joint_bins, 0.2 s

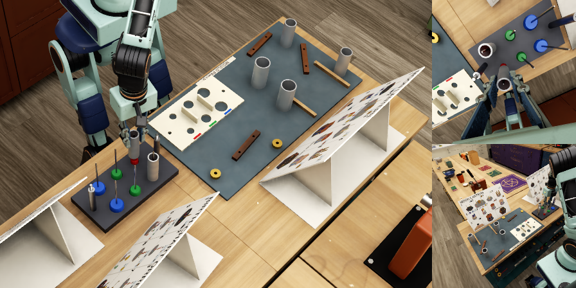R joints -4 31 -43 105 26 54 -43, 442 -226 129, -1 0 -100, -12 -99 0, 27. Torso joints 405. Base. Camera 1296 -801 1539, -41 42 -81, 62 78 9

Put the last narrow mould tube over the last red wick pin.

131 133 131 131 133 121 124 41 129 128 128 128
